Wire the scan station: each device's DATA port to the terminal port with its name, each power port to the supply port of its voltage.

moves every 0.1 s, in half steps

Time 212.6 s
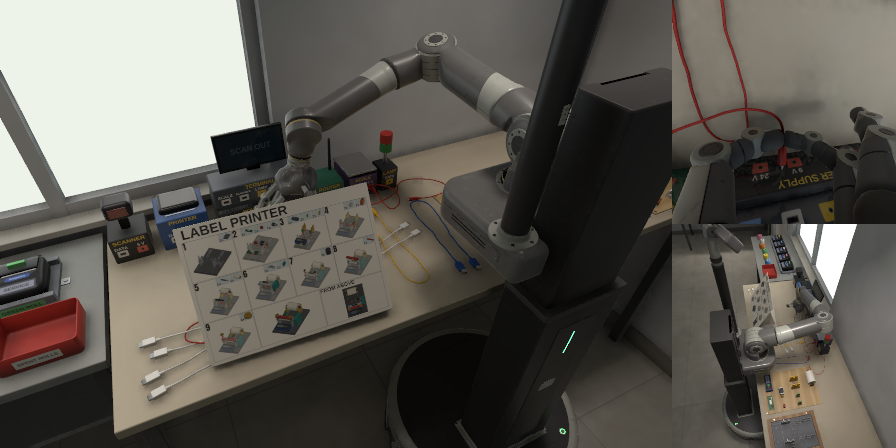C539 R462690491482598494408481466000t500488658i530595676m500508660r470594676e563593535

R453544501499490502500
R472538519500490502500
R488522517
R497506507
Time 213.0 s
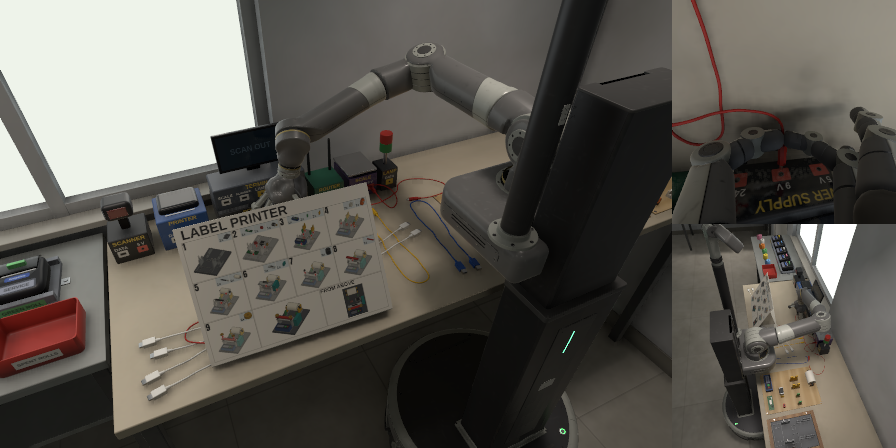C539 R457697492481598493410480461000t500488658i530595676m500508660r470594676e557598532

R500500502500500502500
hold
hold
R501496504
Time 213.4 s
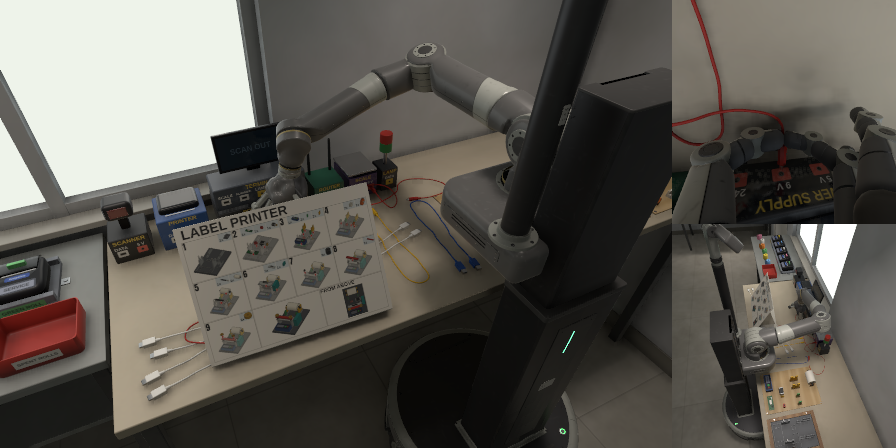C539 R457697493481598493410479460000t500488658i530595676m500508660r470594676e557598532

R501494506
R499494506
R497496507
R497500507
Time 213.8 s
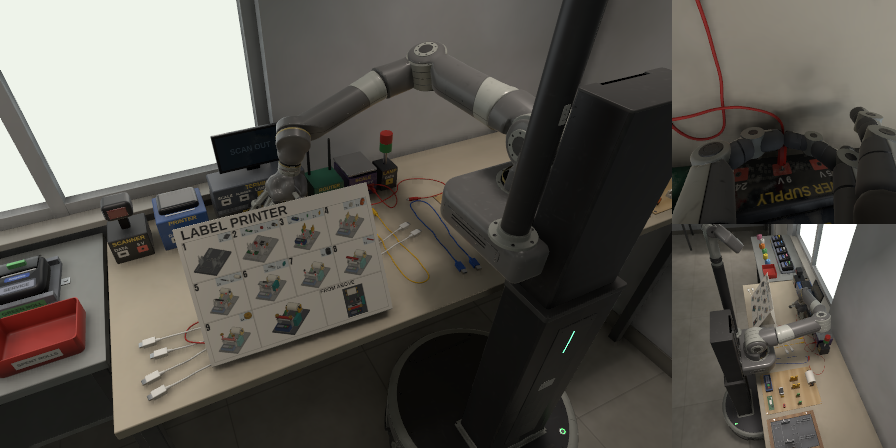C539 R456696494481598493410479461000t500488658i530595676m500508660r470594676e558598533

R497506507
R496508507
R496504507e498512500
R497498505
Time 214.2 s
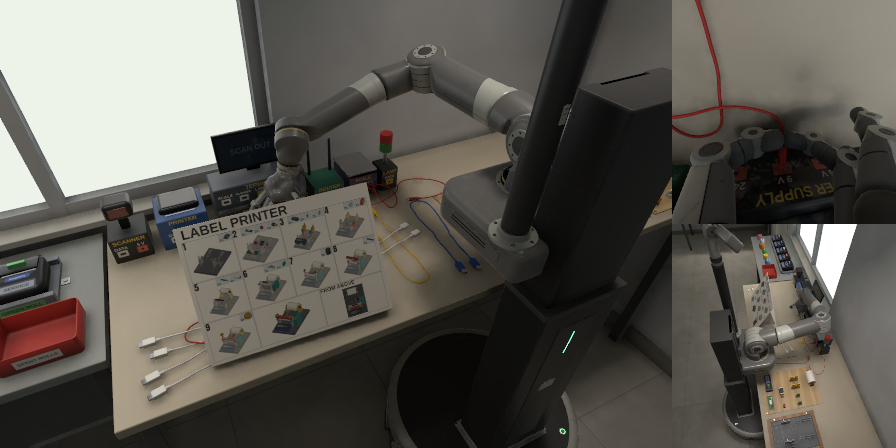C539 R456697496481598493410480460000t500488658i530595676m500508660r470594676e557599533

R499494506
R497492507
R496490509
R496488511
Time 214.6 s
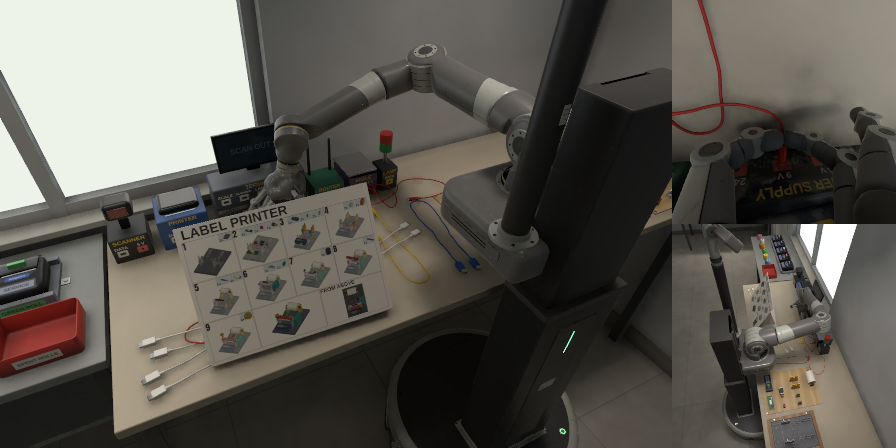C539 R455696496481598492410480460000t500488658i530595676m500508660r470594676e557599533

R497488513
R495490515
R493494516
R492496520
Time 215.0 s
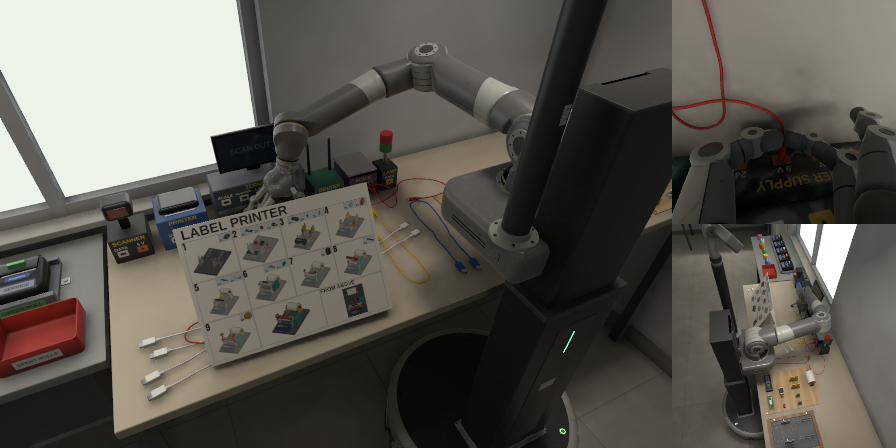C539 R455694497481598492411480460000t500487658i530595676m500509661r470594676e558598533

R491496523
R491496523
R491496525
R488496529
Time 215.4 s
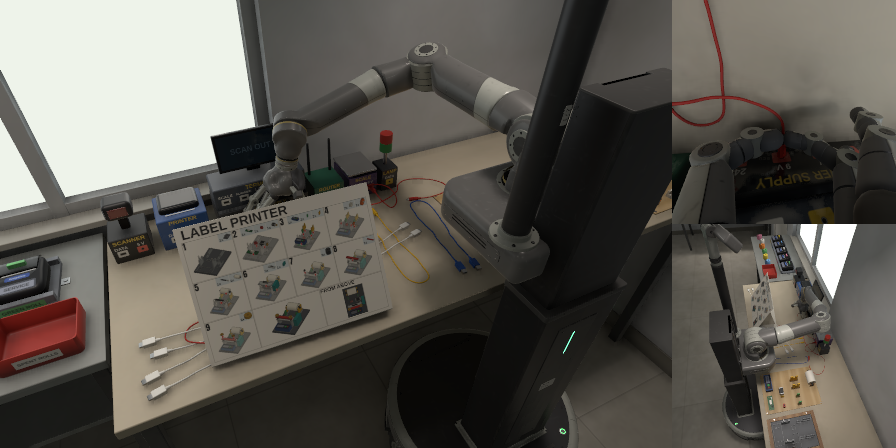C539 R455694498481598492411480460000t500487658i530595676m500509661r470594676e557598532

R487496534
R486494536
R499502502500500500500
R500500502500504500500
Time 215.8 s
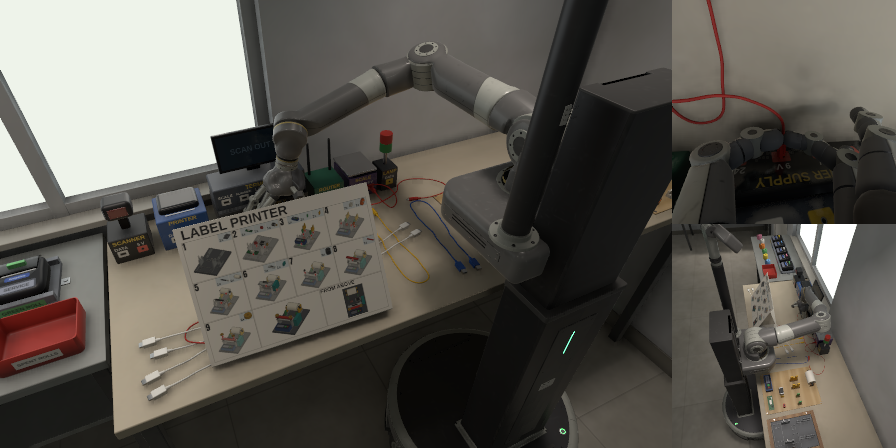C539 R455695498481598492412479458000t500487659i530595676m500509661r470594676e558598532

hold
hold
R499498504500502500500
hold
